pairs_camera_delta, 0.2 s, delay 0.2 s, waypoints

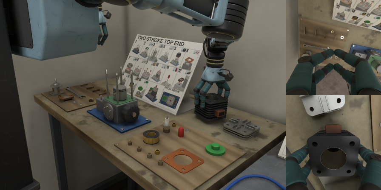R 256 22 956, 0 94 34, -91 14 -38, 85, tips 19 -50 131, 19 51 131, -19 52 131, -19 -50 131. L -202 -230 1125, 0 94 34, 79 21 -57, 0, tips 18 9 129, 19 -7 128, -19 -7 129, -19 8 129. Base. Camera 412, 0 -94 -34

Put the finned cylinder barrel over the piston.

R: position x=-38 y=-86 z=-46 rotation rx=+0.2 ry=+1.0 rz=+0.3 grip=-15 thumb thumb_x=+0 thumb_y=+30 thumb_z=-2 index index_x=+0 index_y=-43 index_z=-5 middle middle_x=+0 middle_y=-44 middle_z=-6 ring ring_x=+0 ring_y=+43 ring_z=-6 | L: position x=-2 y=+0 z=-1 rotation rx=+0.3 ry=+0.0 rz=-0.1 thumb thumb_x=+0 thumb_y=-18 thumb_z=-9 index index_x=+0 index_y=+24 index_z=-15 middle middle_x=+0 middle_y=+26 middle_z=-16 ring ring_x=+0 ring_y=-26 ring_z=-16 | base forward=+1 left=+0 turn_left=+0.0
